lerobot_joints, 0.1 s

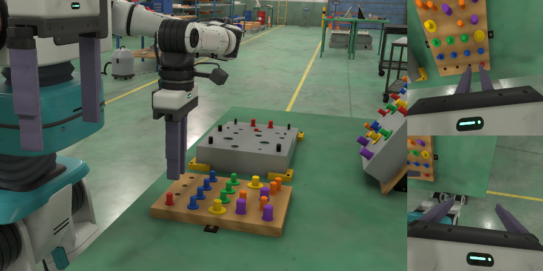R joints 120 78 -90 132 115 -107 58, 289 -309 244, 0 0 -100, 0 -100 0, 128. L joints 79 12 -84 109 -99 97 -84, 342 -12 81, 0 1 -100, 1 -100 -1, 23. Torso joints 390. Base. Camera 618 -824 413, -25 92 -29, 96 27 3
{"right_j1.pos": 120.3, "right_j2.pos": 77.9, "right_j3.pos": -90.1, "right_j4.pos": 132.1, "right_j5.pos": 115.2, "right_j6.pos": -107.1, "right_j7.pos": 58.0, "right_grip.pos": 100, "left_j1.pos": 79.2, "left_j2.pos": 11.8, "left_j3.pos": -84.4, "left_j4.pos": 108.8, "left_j5.pos": -99.0, "left_j6.pos": 96.9, "left_j7.pos": -83.8, "left_grip.pos": 18, "t1.pos": 389.9, "forward.pos": 0.0, "left.pos": 0.0, "turn_left.pos": 0.0}

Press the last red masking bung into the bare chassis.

{"right_j1.pos": 120.3, "right_j2.pos": 77.9, "right_j3.pos": -90.1, "right_j4.pos": 132.1, "right_j5.pos": 115.2, "right_j6.pos": -107.1, "right_j7.pos": 58.1, "right_grip.pos": 100, "left_j1.pos": 78.3, "left_j2.pos": 8.3, "left_j3.pos": -85.6, "left_j4.pos": 106.2, "left_j5.pos": -100.7, "left_j6.pos": 95.6, "left_j7.pos": -82.9, "left_grip.pos": 18, "t1.pos": 389.9, "forward.pos": 0.0, "left.pos": 0.1, "turn_left.pos": 0.0}
